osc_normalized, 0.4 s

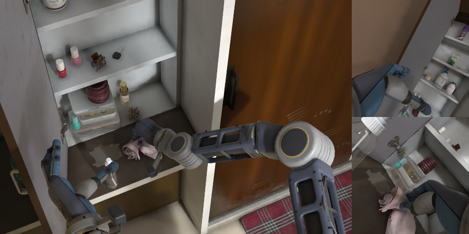R 866 81 49, 36 19 -91, 81 42 41, 2, tips 15 28 105, 19 44 106, 2 41 106, -11 38 102. L 511 232 583, 84 -52 -13, -54 -83 -14, 81, tips 13 10 103, 18 -89 104, 3 -89 105, -11 -90 102. Camera -8 227 1404, 55 -16 -82, -27 -96 1

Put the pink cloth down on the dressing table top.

[-0.025, -0.113, -0.130, -0.017, 0.040, -0.309, 1.00, 0.000, 0.000, 0.000, 0.000, 0.000, 0.000, 0.000, 0.000, 0.000, 0.000, 0.000, 0.000, 0.000, 0.000, 0.000, 0.000, 0.000, 0.000, -1.00, 0.000, 0.000, 0.000, 0.000, 0.000, 0.000, 0.000, 0.000, 0.000, 0.000, 0.000, 0.000]
